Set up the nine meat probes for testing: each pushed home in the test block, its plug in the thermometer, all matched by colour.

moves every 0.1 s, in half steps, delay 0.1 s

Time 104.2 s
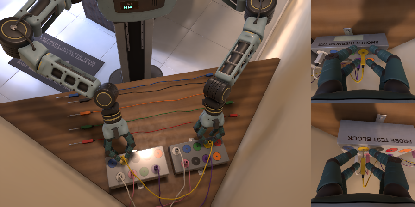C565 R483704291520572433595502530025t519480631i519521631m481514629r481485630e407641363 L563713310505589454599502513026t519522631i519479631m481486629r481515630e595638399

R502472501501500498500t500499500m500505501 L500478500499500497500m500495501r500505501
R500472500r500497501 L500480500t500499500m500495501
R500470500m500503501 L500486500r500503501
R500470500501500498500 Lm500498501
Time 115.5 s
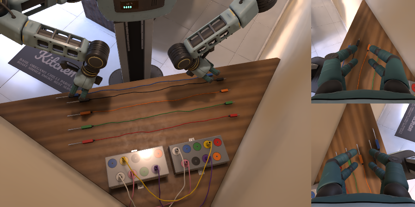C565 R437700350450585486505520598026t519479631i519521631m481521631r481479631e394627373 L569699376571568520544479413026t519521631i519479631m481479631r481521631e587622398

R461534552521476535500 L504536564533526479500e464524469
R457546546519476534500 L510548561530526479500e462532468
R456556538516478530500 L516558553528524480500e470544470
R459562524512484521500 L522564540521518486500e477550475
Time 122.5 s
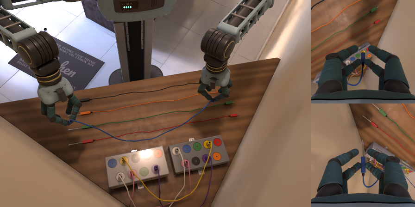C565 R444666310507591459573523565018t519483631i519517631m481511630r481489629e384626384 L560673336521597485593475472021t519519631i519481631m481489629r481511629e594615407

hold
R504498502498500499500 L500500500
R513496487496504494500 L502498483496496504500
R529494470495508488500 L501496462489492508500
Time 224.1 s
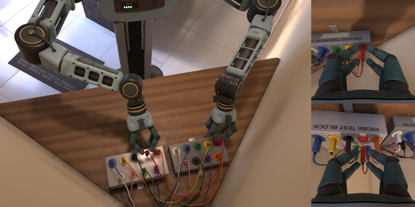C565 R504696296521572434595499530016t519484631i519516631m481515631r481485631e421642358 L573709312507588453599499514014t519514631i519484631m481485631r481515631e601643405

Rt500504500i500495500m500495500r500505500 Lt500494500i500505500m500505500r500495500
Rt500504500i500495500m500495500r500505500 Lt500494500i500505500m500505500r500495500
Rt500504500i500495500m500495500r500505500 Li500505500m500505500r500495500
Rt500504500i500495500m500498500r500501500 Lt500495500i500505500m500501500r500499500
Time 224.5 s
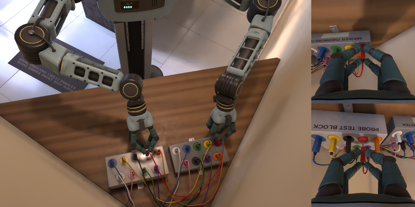C565 R504696296521572434595499530005t519489631i519510631m481510631r481490631e421642358 L573709312507588453599499514000t519507632i519490631m481490631r481509631e601643405

Rt500504501i500495500m500500499 Lt500494500i500505500
Rt500504500i500495500m500500499r500500499 Lt500495499i500506499r500500499
Rt500505500i500494500 Li500508499
Rt500506500i500494499 Lt500496498i500505498m500503499r500498499
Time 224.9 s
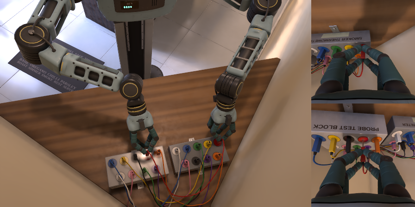C565 R504696296521572434596499530000t519493632i519506632m481510631r481490631e421642358 L573709312507588453599499514000t519504633i519491633m481490632r481509632e601643405

Rt500503499i500496498r500501500 Lt500491495i500512494m500510495r500490496
Rt500507496i500488494m500491497r500509497 Lt500484492i500522488m500520490r500480491
Rt500513492i500478487m500482491r500519491 Lt500478487i500531480m500528483r500472483
Rt500521488i500468479m500472483r500529483 Lt500478487i500532479m500529482r500471482
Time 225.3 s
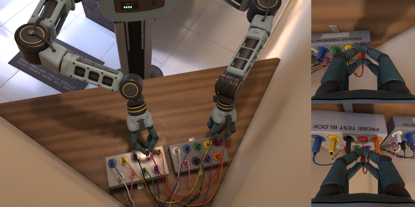C565 R504696296521572434595499530000t519495632i519506632m481509631r481491631e421642358 L573709312507588453599499514000t519503632i519492632m481492631r481508631e601643405

R499496502t500521488i500467478m500471482r500529482 Lt500478487
R499492502r500529482
hold
hold
hold
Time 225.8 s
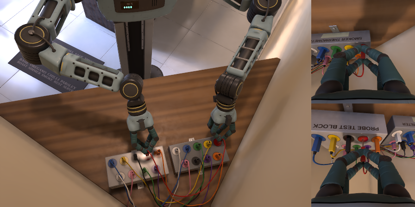C565 R504696296521572434595499530000t519496631i519505632m481508631r481492631e421642358 L573709312507588453599499514000t519502632i519492632m481492631r481508631e601643405

hold
R498498504
R498506504t500524485i500464473m500467477r500533477 L497500501t500476484i500536474m500533477r500467477
R498516504t500524484i500463471m500466476r500534475 L497502501t500475482i500537472m500534475r500466475
R498526504i500462471 L497508501m500535475
R497536501t500524484m500466476e508514497 L497514501t500475483i500538472
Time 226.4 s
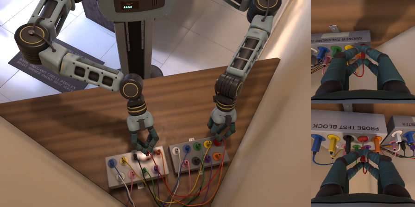C565 R504696296521572434595499530000t519496631i519505632m481508630r481492631e421642358 L573709312507588453599499514000t519501631i519492632m481492631r481508631e601643405

R498544499e508516497 L498520499m500532476
R497552496e513516497 L499526497
R500552496 L501530498r500468477
R500544496 L501534498504502502500
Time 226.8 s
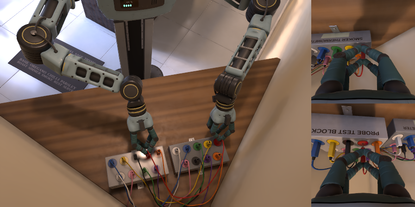C565 R504700296521571433595499530000t519496631i519505632m481508630r481492631e422644358 L573709312508587452599499514000t519501631i519492632m481494630r481506630e601643405

L501534498
hold
L501526494
R500520496
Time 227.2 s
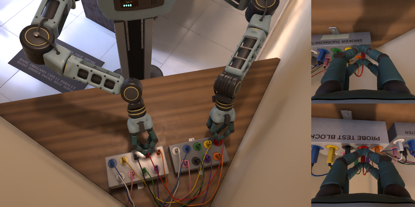C565 R504703296522571433595499530000t519496631i519505632m481508630r481492631e423646358 L573711312507587451599500514000t519501631i519492632m481494630r481506630e601645405

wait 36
R500514496t500523486i500464473m500467478r500533477 L499516493t500477484i500536473m500531478r500469478
R500508496t500512492i500477484m500479487r500521487 L499508493t500489491i500524484m500519488r500481488
R500502496t500494499i500501496m500500498r500500498 L499502493t500508498i500501495m500498498r500502498
R499496497t500484501i500515499m500512501r500487501 L498496495t500518500i500487499m500485501r500514501
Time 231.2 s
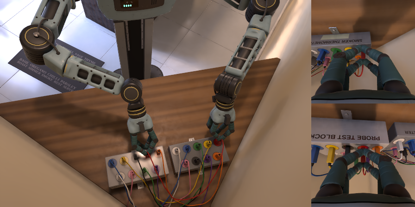C565 R504703296521571433595499530000t519496631i519505632m481508630r481492631e423645358 L573711312507587451599500514000t519502631i519493632m481495630r481506630e601645405

R497482501505496503500t500485501i500516500m500514501r500486501 L497482501t500516501i500486501m500483502r500516502
R496464509506492505500m500514501r500487501 L496468512m500482503r500516503
R491440518512488508500m500506500r500494500 L495448529m500493501r500507501
R490426520515484510500m500501500r500499500 L493436541m500499500r500501500
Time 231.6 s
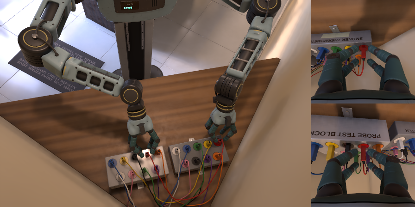C565 R504701295522573436595500531022t519480631i519519631m481520631r481480631e422644358 L573709311506588453599500513022t519519631i519482631m481480631r481520631e602643406

R487428500522478513500 L493428550500504500500t500501500
R487442476528474516500 L490428555500508500500e524468537
R486458453530470517500 L490432560502512501500
R487468442532470516500 L489440562502516501500
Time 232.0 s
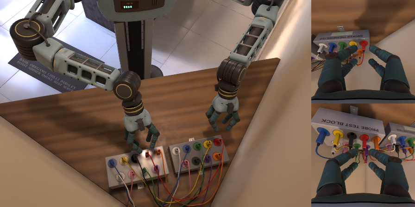C565 R502690296523582447591502542026t519479631i519521631m481521631r481479631e421638359 L572697319506588452599500512025t519521631i519480631m481478631r481522631e606639412

R487476437531468518500 L491450563502518501500
R488484440530470517500 L491460558501518498500
R494514454522474513500 L493468550501516498500
R495544470516482508500 L494476539500514500500
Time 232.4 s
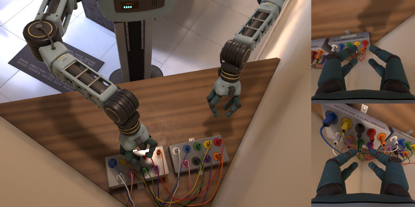C565 R500685286522592468581501558026t519479631i519521631m481521631r481479631e433637357 L570688329501588452600500502025t519521631i519480631m481479631r481521631e611636420

R496564485 L495484524
R496564494 L495492511502504501500
R496552498499500502500 L496498504
R497536501499500502500
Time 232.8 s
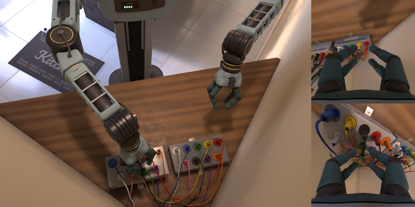C565 R500694282521595477576499565026t519479631i519521631m481521631r481479631e443642357 L570685334498588452600500496025t519521631i519480631m481479631r481521631e613635424

R499522502
R498512504
hold
hold
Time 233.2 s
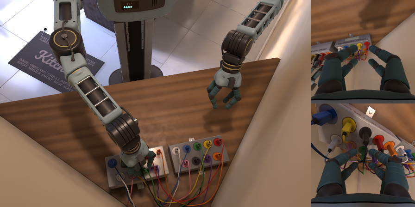C565 R500699281520595477576500565026t519479631i519521631m481521631r481479631e444644357 L570685334498588453600500496025t519521631i519480631m481479631r481521631e613635424

hold
hold
hold
hold
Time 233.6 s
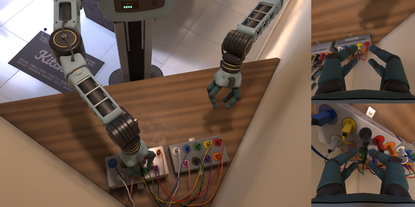C565 R499699281520595477576500565026t519479631i519521631m481521631r481479631e444644357 L569685334498588453600500496025t519521631i519480631m481479631r481521631e613635424

R497500505 L497498501
hold
hold
hold
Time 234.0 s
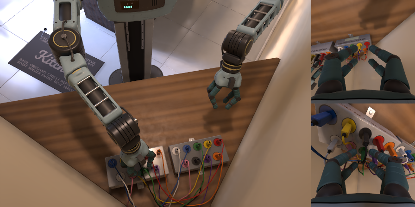C565 R499699281520595477576500565026t519479631i519521631m481521631r481479631e444644357 L569685334498588453600500496025t519521631i519480631m481479631r481521631e613635424

R498490504t500506500i500494500m500495500r500506500
R498484504t500503499i500497499m500498499r500503499
R499484506t500508497i500488496m500488496r500513496
R501490507t500505500i500496500m500496500r500505500
R503496508t500502501 L496500503
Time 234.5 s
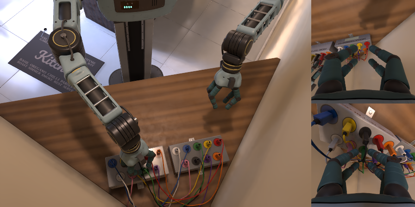C565 R499698282520595477576500565016t519484630i519516630m481517630r481484630e444644357 L569685334498588453600500496025t519521631i519480631m481479631r481521631e613635424

R503498508t500501502i500500502m500500502r500501502
R503500508t500503501i500498501m500498501r500502501
R503502508t500503500i500497500m500496500
R501506507t500507497i500490496m500490496r500511496
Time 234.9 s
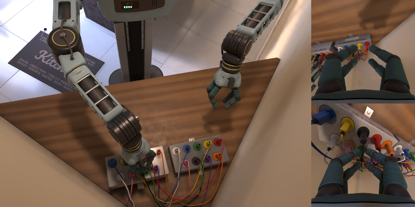C565 R500697282520595477576500565010t519487631i519513631m481514631r481488631e443643357 L569685334498588453600500496025t519521631i519480631m481479631r481521631e613635424

R499510506t500501500i500498500m500498500r500502500
R495510502
R494508499i500503502
R490508497m500502501
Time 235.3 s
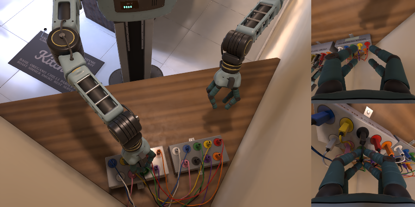C565 R501698282520595476576500565002t519491631i519509630m481509630r481490631e443644357 L569685334498588453600500496025t519521631i519480631m481479631r481521631e613635424

R490508497m500501501r500499501
Rm500501501r500498501
Rr500496502
Rm500499500r500496502
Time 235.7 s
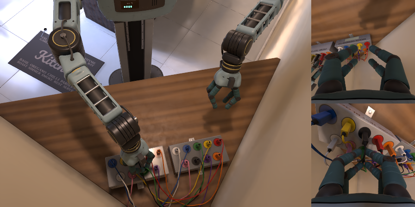C565 R500699282520595476576500565004t519490631i519510631m481511631r481492630e444644357 L569685334498588453600500496025t519521631i519480631m481479631r481521631e613635424

hold
R497498505r500499500
Rr500500499
hold
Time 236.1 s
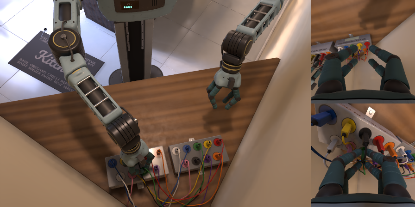C565 R499699282520595477576500565004t519490631i519510631m481511632r481489632e444644357 L569685334498588453600500496025t519521631i519480631m481479631r481521631e613635424

Rt500505500i500495500m500494500r500506500
Rr500505500
Rt500506500i500495500m500496500r500505500
Rt500506500i500495500m500500499r500500499
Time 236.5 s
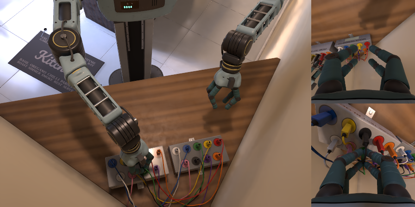C565 R499699282520595477576500565000t519493632i519507631m481509632r481491632e444644357 L569685334498588453600500496025t519521631i519480631m481479631r481521631e613635424

Rt500506499i500494499r500500499
Ri500492499
Rt500507496i500489495m500488496r500510496
Rt500514492i500479488m500478490r500520491
Rt500520487i500470480m500470482r500529483
Rt500521487i500469479m500468480r500531481
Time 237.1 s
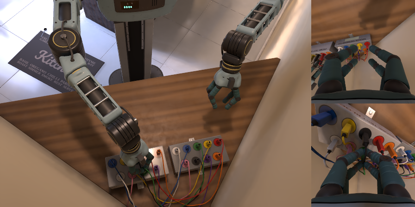C565 R499699282520595477576500565000t519496632i519507632m481508632r481492631e444644357 L569685334498588453600500496025t519521631i519480631m481479631r481521631e613635424

Ri500469479
R496502503t500527481i500460466m500459467r500540469
R496506503t500530478i500457461m500456462r500543464
R496514503t500530477i500457460m500456461r500543463
R498520504
R499526502
R498530499
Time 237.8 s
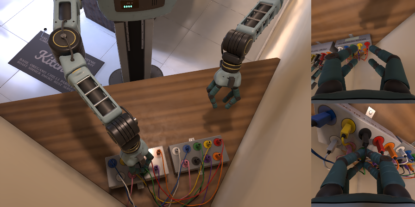C565 R499700282520595476576500565000t519498630i519506632m481507632r481493631e444645357 L569685334498588453600500496025t519521631i519480631m481479631r481521631e613635424

R498532499
R498532499 L499500497
R498532499
R498532499
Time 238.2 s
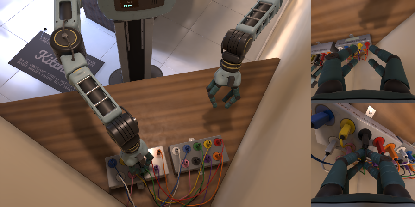C565 R500701282521594475576500565000t519498630i519506632m481507631r481493631e444646357 L569685335498588453600500496025t519521631i519480631m481479631r481521631e612635423

hold
hold
hold
hold
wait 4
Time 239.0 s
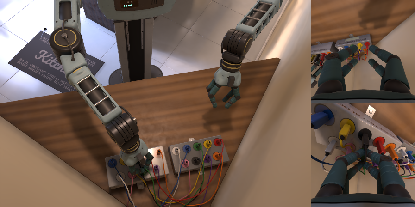C565 R500701282522594474576500565000t519498630i519506632m481507631r481493631e444646357 L569685335498588453600500496025t519521631i519480631m481479631r481521631e612635423

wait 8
R498522499t500526481i500460465m500460466r500539468
R498512499t500510492i500478484m500478485r500522486
R500504500t500489499i500504496m500503497r500497498
R500500500t500482501i500515499m500513500r500486501
R499496502i500515501m500515501r500484502
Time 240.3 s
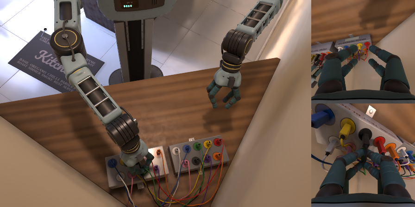C565 R500701281521595475576500565000t519494629i519506630m481509630r481492629e444646357 L569685334498588453600500496025t519521631i519480631m481479631r481521631e612635423

R497490505m500514502
R496482509m500506501r500495501
R492478512m500501500
R492472512m500499500r500501500
